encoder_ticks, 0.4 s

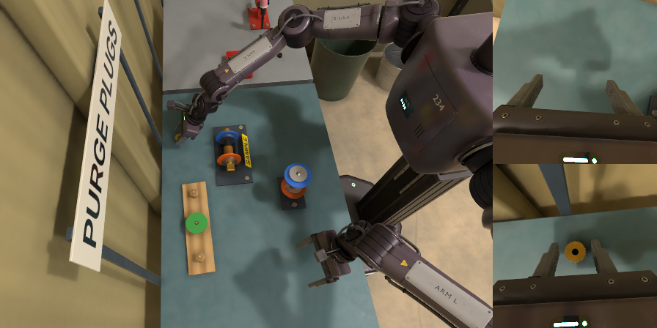R joints 76 26 -107 46 -35 -9 -64, 742 -266 831, 54 -4 -84, -6 -100 0, 48. L joints 87 75 -112 134 -53 -43 -38, 414 260 914, 50 5 -87, 10 -100 0, 95. Torso joints 765. Base. Camera 615 379 1819, -9 -44 -89, -99 16 1
2912,2344,835,2573,1649,1942,1322,48,3043,2903,772,3570,1443,1561,1615,95,765,0,0,2048

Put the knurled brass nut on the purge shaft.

2895,2329,833,2546,1665,1949,1316,48,3043,2903,771,3571,1443,1561,1614,95,765,0,0,2048
